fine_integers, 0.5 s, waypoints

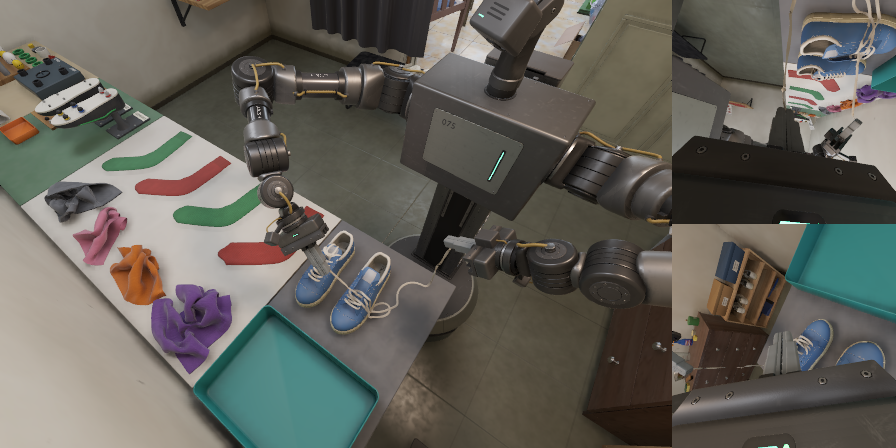R 558 -105 260, 13 75 -65, 65 -56 -51, 0. L 336 89 299, -8 -82 -57, 99 -10 0, 0. Base. Camera 767 148 920, -41 -39 -83, -65 76 -4
55750,-10546,25987,-22137,-7571,-5201,18,33569,8901,29876,17397,15638,-9048,0,0,0,0

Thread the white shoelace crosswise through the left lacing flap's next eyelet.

55820,-10322,25953,-22154,-7581,-5182,0,41841,11331,20340,15398,17185,-7979,16,3,0,3
